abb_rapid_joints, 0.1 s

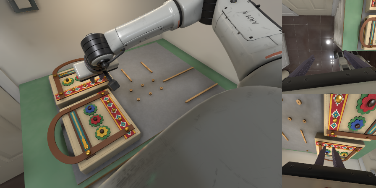R joints 104 41 -113 112 -123 70 90, 570 -194 112, 60 -10 -80, 16 99 -1, 26. L joints 145 60 -126 113 118 -93 45, 380 300 247, 0 0 -100, 0 -100 0, 128. Torso joints 371. Base. Head -41 48. Camera 129 -52 488, 50 -44 -75, -66 -75 0
T_ROB_R: MoveAbsJ [104.4,40.7,-112.7,112.0,-123.5,69.8,89.7], vmax, fine, tool0;
T_ROB_R: g_MoveTo 25.8;
T_ROB_L: MoveAbsJ [144.8,59.6,-125.7,112.6,118.2,-93.4,45.4], vmax, fine, tool0;
T_ROB_L: g_MoveTo 128.0;
Set_torso [371.3];
Set_base [0.0,0.0,0.0];
Set_head [-41.5,48.2];

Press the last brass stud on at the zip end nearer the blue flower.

T_ROB_R: MoveAbsJ [103.5,43.9,-112.9,105.9,-123.7,64.9,82.4], vmax, fine, tool0;
Set_base [0.2,0.1,0.0];
Set_head [-41.4,48.2];
